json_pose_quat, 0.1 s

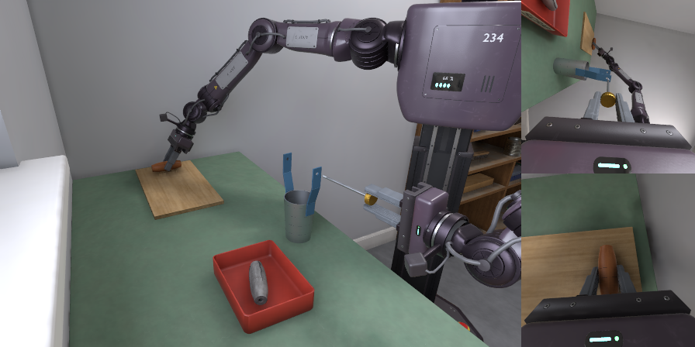R 184 -854 813, 45 -34 -83, -62 -79 -1, 33. L 459 -132 975, -50 -86 -1, 7 -6 100, 26. Base. Camera 1036 -80 1268, -82 -40 -41, -43 90 -1
{"right": {"position": [0.184, -0.854, 0.813], "rotation": [0.093, 0.903, -0.312, 0.279], "gripper": 0.033}, "left": {"position": [0.459, -0.132, 0.975], "rotation": [0.670, 0.694, -0.153, -0.215], "gripper": 0.026}, "base": [0.000, 0.000, 0.000]}

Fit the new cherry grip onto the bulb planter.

{"right": {"position": [0.184, -0.854, 0.826], "rotation": [0.094, 0.903, -0.311, 0.280], "gripper": 0.000}, "left": {"gripper": 0.000}}
